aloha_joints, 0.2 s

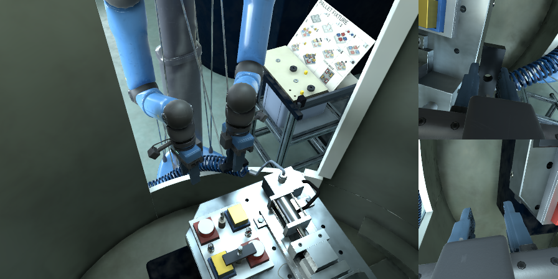R joints -2 -7 131 0 -113 -96, 401 -207 434, 20 0 -98, 97 14 20, 42. L joints -39 18 107 0 -113 -53, 447 -86 469, 16 -13 -98, -99 2 -16, 26. Torso joints 806. Base. Camera 896 -408 1252, -56 30 -78, 48 88 0
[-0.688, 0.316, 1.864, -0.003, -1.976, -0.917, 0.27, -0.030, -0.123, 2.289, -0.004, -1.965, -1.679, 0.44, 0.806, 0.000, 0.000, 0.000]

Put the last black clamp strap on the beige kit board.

[-0.650, 0.191, 1.958, -0.001, -1.980, -0.937, 0.14, -0.031, -0.020, 2.287, -0.001, -1.968, -1.631, 0.44, 0.806, 0.000, 0.000, 0.000]
